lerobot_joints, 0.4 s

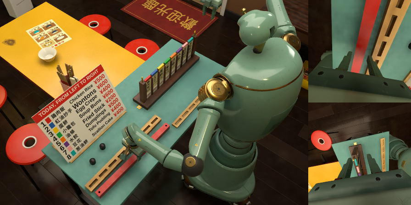R joints 124 31 -98 87 -109 119 -90, 519 -161 1126, 0 -1 -100, -97 -25 0, 44. L joints 122 131 -120 113 104 -103 -60, 180 588 845, 0 -1 -100, 98 20 0, 46. Torso joints 296. Base. Camera -372 894 2119, 47 -36 -80, -60 -80 1
{"right_j1.pos": 124.3, "right_j2.pos": 31.2, "right_j3.pos": -98.1, "right_j4.pos": 86.6, "right_j5.pos": -109.5, "right_j6.pos": 119.2, "right_j7.pos": -90.0, "right_grip.pos": 40, "left_j1.pos": 122.1, "left_j2.pos": 131.3, "left_j3.pos": -119.7, "left_j4.pos": 112.5, "left_j5.pos": 103.9, "left_j6.pos": -102.9, "left_j7.pos": -60.3, "left_grip.pos": 42, "t1.pos": 295.5, "forward.pos": 0.0, "left.pos": 0.0, "turn_left.pos": 0.0}

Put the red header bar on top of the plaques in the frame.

{"right_j1.pos": 124.0, "right_j2.pos": 31.2, "right_j3.pos": -98.2, "right_j4.pos": 86.6, "right_j5.pos": -109.5, "right_j6.pos": 119.0, "right_j7.pos": -89.8, "right_grip.pos": 40, "left_j1.pos": 125.8, "left_j2.pos": 132.4, "left_j3.pos": -125.5, "left_j4.pos": 110.4, "left_j5.pos": 98.9, "left_j6.pos": -99.7, "left_j7.pos": -62.6, "left_grip.pos": 42, "t1.pos": 297.2, "forward.pos": -0.2, "left.pos": 0.1, "turn_left.pos": 0.0}
